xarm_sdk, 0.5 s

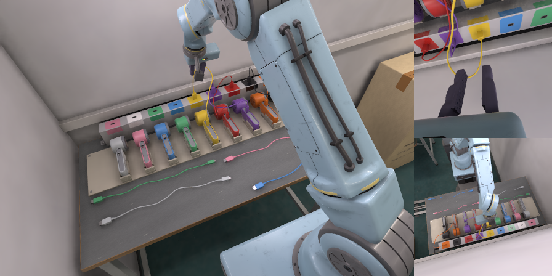R 687 84 225, 34 3 -94, -2 100 2, 25. Base. Camera 18 260 640, 65 -19 -73, -36 -93 -8
arm.set_servo_cartesian([686.8, 84.4, 225.0, 178.6, 20.1, -179.1])
arm.set_gripper_position(292)
base.move(0.0, 0.0, 0.0)

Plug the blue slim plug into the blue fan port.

arm.set_servo_cartesian([630.6, 6.9, 242.4, 167.8, -6.5, -171.3])
base.move(0.0, -0.1, 0.0)
